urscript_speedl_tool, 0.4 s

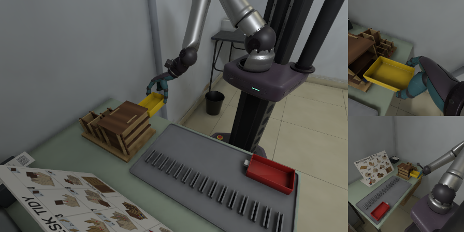R -104 464 668, -22 91 -36, -85 1 53, 76, tips 15 1 125, 24 92 125, 6 92 125, -10 43 56, -22 42 51. Base. Camera 558, -3 66 75, 100 5 0

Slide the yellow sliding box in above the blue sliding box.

speedl(in_tool([0.000, 0.000, 0.004, 0.00, 0.00, 0.00]), a=5)
rq_move(92)
set_thumb([0.000, 0.000, 0.000])
set_index([0.000, 0.000, 0.000])
set_middle([0.000, 0.000, 0.000])
set_ring([0.000, 0.000, 0.000])
set_little([0.000, 0.000, 0.000])
set_base([0.000, 0.000, 0.000])
